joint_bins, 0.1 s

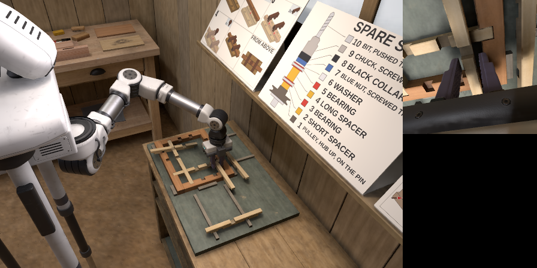R joints -54 101 105 105 82 71 45, 733 29 844, 0 -4 -100, 100 -4 1, 27. Torso joints 630. Base. Camera 271 -795 1770, 33 70 -63, 90 -43 0

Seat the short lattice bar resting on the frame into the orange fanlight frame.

127 130 126 128 126 129 128 62 128 128 128 128
